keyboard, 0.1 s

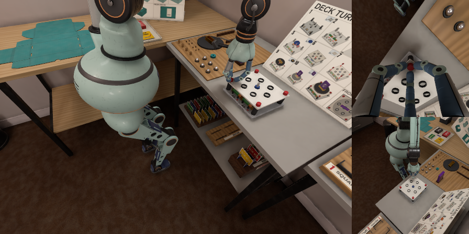R 227 405 541, 1 100 -1, 81 0 59, 17, tips 0 -17 146, 15 8 146, -14 8 146. Base. Camera 1278, 1 77 64, 100 -2 0

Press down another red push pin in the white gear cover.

> r2 z2
